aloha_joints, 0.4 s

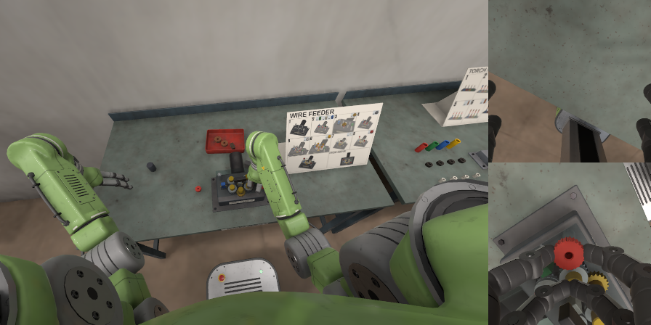R joints -15 -16 43 87 116 153 -19, 426 -108 127, 0 0 -100, -86 51 0, 19, tips 19 -18 145, 18 17 146, -18 4 145, -18 -5 145. L joints 34 -19 82 50 120 148 -155, 419 423 208, 0 0 -100, 49 -87 0, 126, tips 18 74 147, 18 -74 147, -18 -74 147, -18 74 147. Torso joints 843. Base. Head -8 58. Camera 102 -9 826, 52 -7 -85, -14 -99 0
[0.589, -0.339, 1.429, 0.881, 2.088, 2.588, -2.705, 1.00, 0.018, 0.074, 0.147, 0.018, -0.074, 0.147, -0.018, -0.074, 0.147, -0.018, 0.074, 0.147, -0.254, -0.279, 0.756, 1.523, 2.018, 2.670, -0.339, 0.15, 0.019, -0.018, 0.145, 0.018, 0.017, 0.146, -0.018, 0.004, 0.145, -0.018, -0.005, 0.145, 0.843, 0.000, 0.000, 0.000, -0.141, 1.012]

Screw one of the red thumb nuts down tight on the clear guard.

[0.590, -0.339, 1.418, 0.888, 2.095, 2.580, -2.698, 1.00, 0.018, 0.074, 0.147, 0.018, -0.074, 0.147, -0.018, -0.074, 0.147, -0.018, 0.074, 0.147, -0.225, -0.214, 0.660, 1.563, 1.996, 2.698, 0.198, 0.03, 0.019, 0.016, 0.125, 0.018, -0.031, 0.111, -0.018, -0.039, 0.107, -0.018, 0.039, 0.108, 0.846, 0.000, 0.000, 0.000, -0.143, 1.009]
